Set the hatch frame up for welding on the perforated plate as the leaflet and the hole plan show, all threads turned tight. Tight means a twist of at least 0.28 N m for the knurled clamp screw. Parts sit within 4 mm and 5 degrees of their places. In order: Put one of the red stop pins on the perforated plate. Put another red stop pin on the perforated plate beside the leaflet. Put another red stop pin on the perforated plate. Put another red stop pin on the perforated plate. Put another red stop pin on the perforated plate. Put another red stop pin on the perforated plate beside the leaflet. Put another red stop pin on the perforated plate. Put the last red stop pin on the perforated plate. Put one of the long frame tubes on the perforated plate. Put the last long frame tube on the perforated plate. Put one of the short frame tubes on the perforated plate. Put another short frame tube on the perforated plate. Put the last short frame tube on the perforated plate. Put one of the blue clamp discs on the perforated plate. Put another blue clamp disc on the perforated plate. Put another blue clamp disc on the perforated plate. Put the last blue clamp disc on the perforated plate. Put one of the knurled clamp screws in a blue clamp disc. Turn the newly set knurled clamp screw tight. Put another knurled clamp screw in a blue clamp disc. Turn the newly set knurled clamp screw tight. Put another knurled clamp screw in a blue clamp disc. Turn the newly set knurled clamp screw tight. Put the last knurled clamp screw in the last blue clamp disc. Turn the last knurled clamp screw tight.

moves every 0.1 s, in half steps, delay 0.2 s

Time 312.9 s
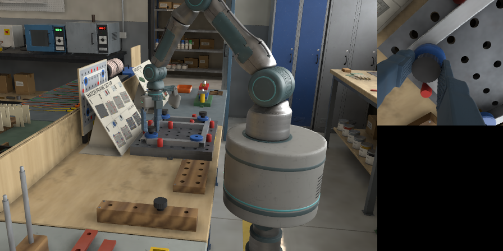C518 R462628624500600500587500549039e510488591

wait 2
R503496495500526500500
R505496491500554500500
R505496485499588502500
R503496480500612500500
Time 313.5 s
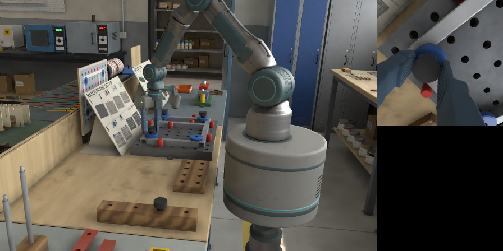C518 R462628624500600500590500544038e510488590

R500496480500626500500
R495496478500628502500
R491496482499628502500
R487496484499628503500
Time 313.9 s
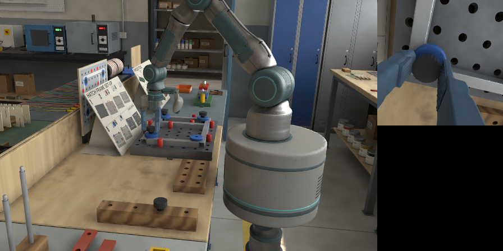C518 R462628620500600501593500464038e510487588

R484496487500628503500
R482496491499628502500
R482496496499628502500
R482496500500628502500
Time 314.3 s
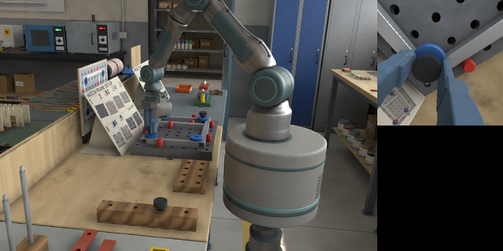C518 R459628617500600500531500405038e508488587

R482496506500628502500
R484496510500630502500
R487496513501630502500
R490496516501628502500
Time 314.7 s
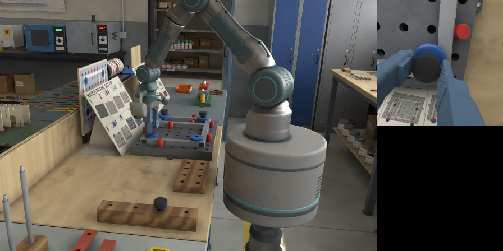C518 R455628618500600500446500416038e506490587

R495496519502628501500
R500496520502628501500
R504496519500628500500
R508496520500628500500
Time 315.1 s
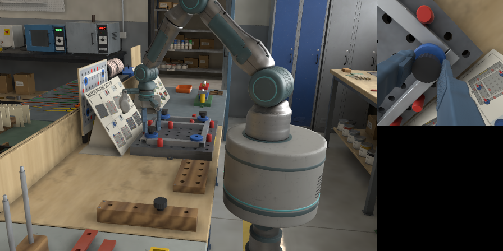C518 R453628622500600500401500490038e506491589

R512496518500628500500
R517496516502628499500
R520496512502628499500
R521496509501624498500
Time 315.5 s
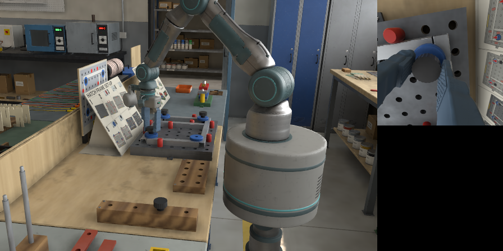C518 R454628625499600500430499571038e507491591

R520496505501602498500
R516496502500576498500
R510496501500542498500
hold
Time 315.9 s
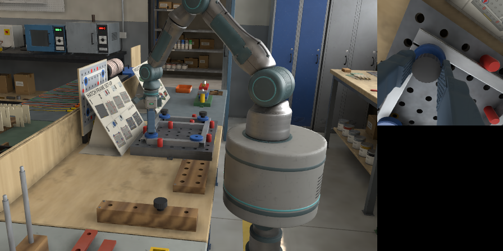C518 R458628627499600500500500600038e508490592

hold
hold
R502496502500500500510
R502496502500500500508
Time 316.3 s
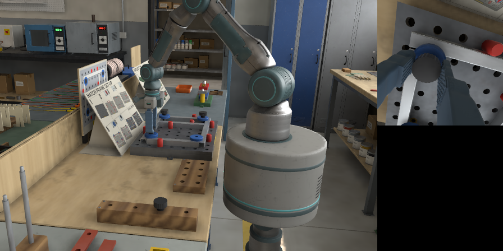C518 R458628627500600500513500599038e508490592

hold
hold
R498498498500486500500
R494498499500462500500
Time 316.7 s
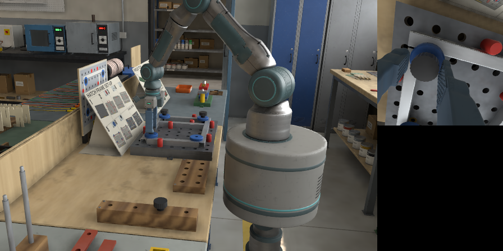C518 R459628627500600500513500599047e508490592

R488498499500430500500
R482498494500398500500
R481498490500380500500
R482498484500372500500
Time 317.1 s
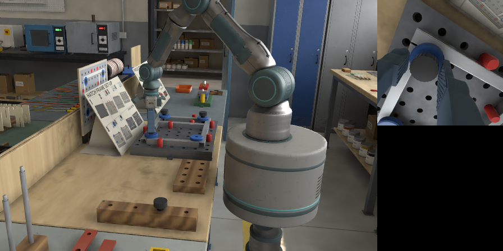C518 R457628628500600500480500598047e508491592

R486498480500372500500
R489498476500372500500
R493496476499372503500
R499496475499372503500
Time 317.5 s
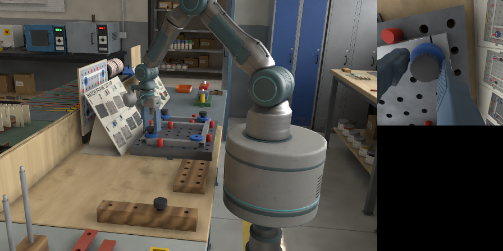C518 R453628625500600500412500547047e506492590

R506496475500372500500
R510498475500372500500
R515498477500372500500
R519498483500372500500
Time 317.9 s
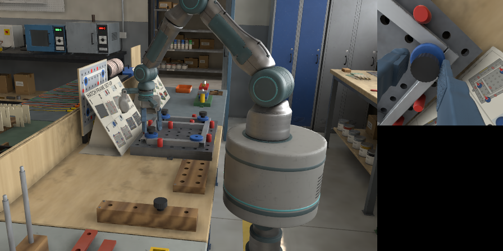C518 R453628619500600500413500451047e505490587

R522498488500372500500
R525498490500372500500
R526498496500372500500
R527496502500372500500
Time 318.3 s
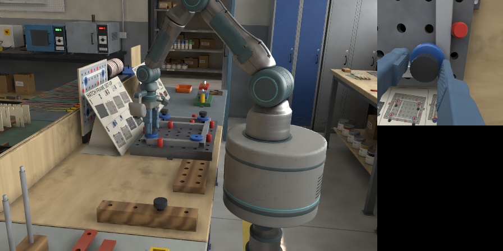C518 R457628617499600500483500401047e507488586

R526496507500372498500
R521498512501372498500
R518498517501372498500
R514498520500372500500
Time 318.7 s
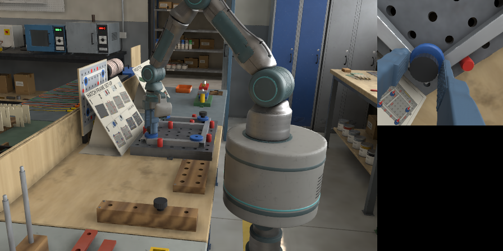C518 R461628618499600500566500425047e509487587

R511498522500372500500
R505498522500372500500
R499498518502384500500
R493498514502408500500
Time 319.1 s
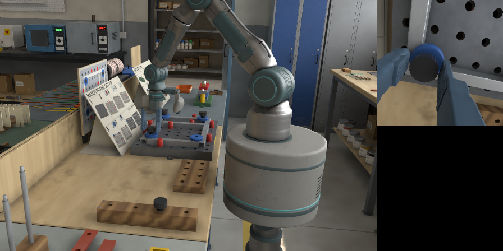C518 R463628622500600500600500504047e510488590

R492498506502442500481
R495496502500474500500
hold
hold
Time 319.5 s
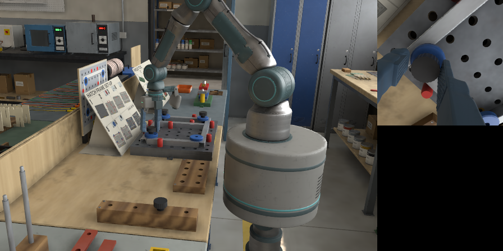C518 R462628624500600500588500548039e510489591

hold
hold
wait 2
R505496496501524503500
R505498491502552501500
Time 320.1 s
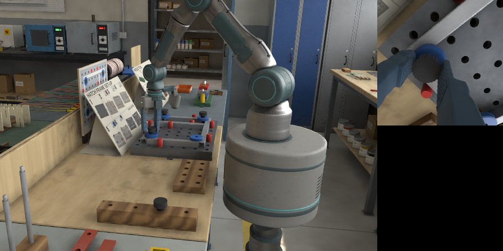C518 R462628624500600500588500548038e510489591

R505498485500586500500
R503498480500610500500
R500498478500624500500
R495498478498626500500
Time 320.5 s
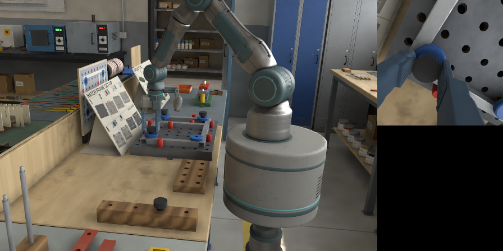C518 R463628622500600501600500508038e510488590

R491496482499626502500
R487496484498626501500
R484496487498628501500
R482496491499628502500
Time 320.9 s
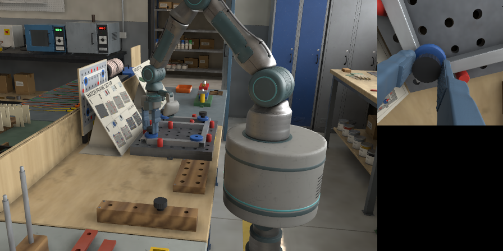C518 R461628618501600501562500421038e509488587

R482496496499626502500
R482496500500626502500
R482496506500628502500
R484496510500628502500
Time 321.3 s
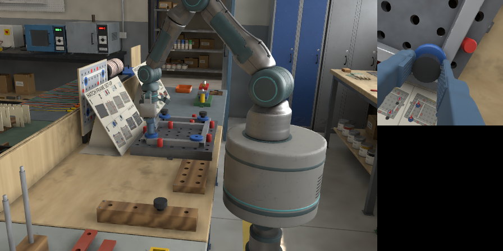C518 R457629617501600500490500401038e507489587

R486496513501626502500
R489496516501626502500
R495496519502626501500
R499498520502628501500
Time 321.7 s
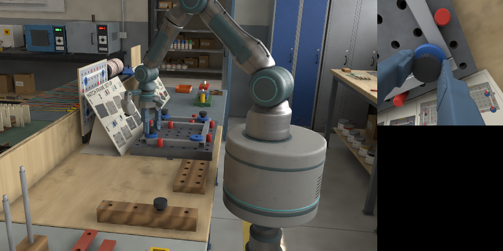C518 R454629619500600499417500445038e506490588

R503496519502626501500
R507496518502622500500
R509496515502602500500
R508496510502576499500
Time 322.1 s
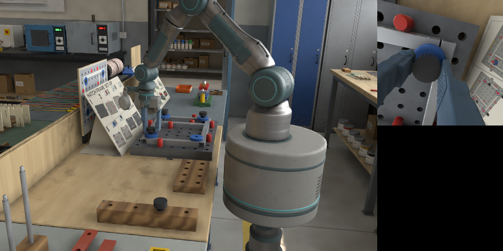C518 R453629624499600500408500538038e506492590

R508496505500544500500
hold
hold
hold
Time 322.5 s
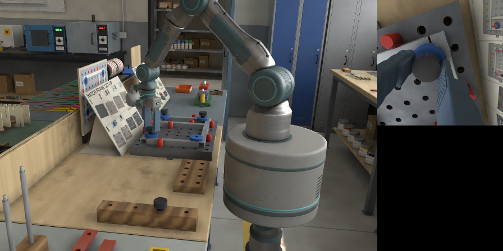C518 R454629625499600500426499567038e506492591

R501496499500504500510
hold
hold
hold
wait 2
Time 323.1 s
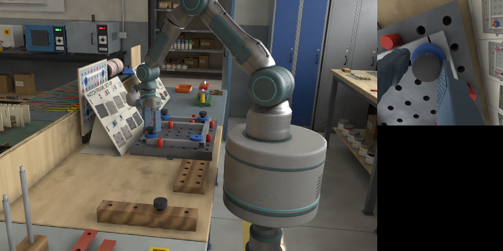C518 R454628626499600500426499568048e506492591

hold
R500498500
R500486500
R500464500
R499438490500498500500
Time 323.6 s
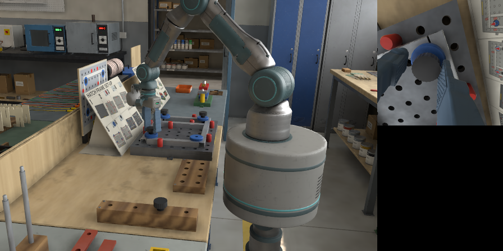C518 R454628626499600500427500568048e506491591

R495416472500494500500
R489418442500482500503
R483434410500466500500
R479462385502450499500
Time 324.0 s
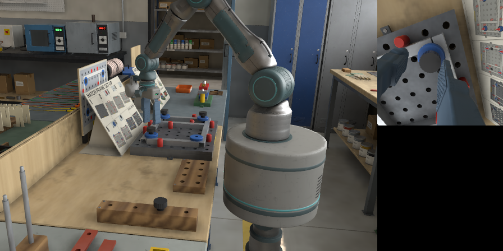C518 R453614621499600500424499565048e512483584

R474480370500438500500
R476494363499430498500
R481496361497426499500
R488498359498422501500
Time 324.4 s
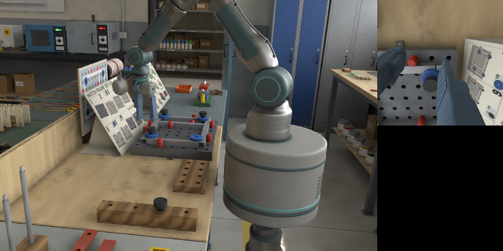C518 R448609596499600501405499530051e512478571

R494498361498418500500
R501498360498414500500
R508498360498410500500
R514498361498410499500
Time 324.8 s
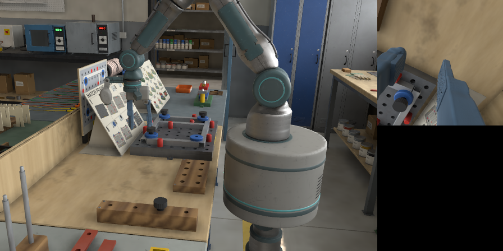C518 R446609568500600501403500474051e512476558

R523498364498408499500
R532498366497408501500
R541498368497408500500
R550498370497410500500
